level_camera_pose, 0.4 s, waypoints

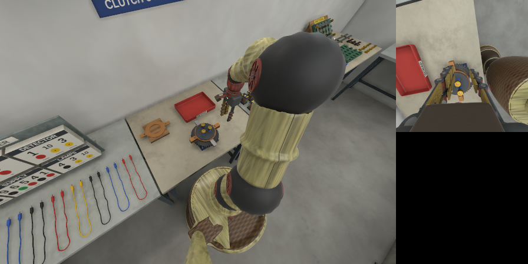R 170 634 514, 1 100 -1, 40 -1 -92, 41. Camera 876, 0 85 53, 100 0 0
R543659378501600499540499408041

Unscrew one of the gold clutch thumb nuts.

R523666378500600499466499406033
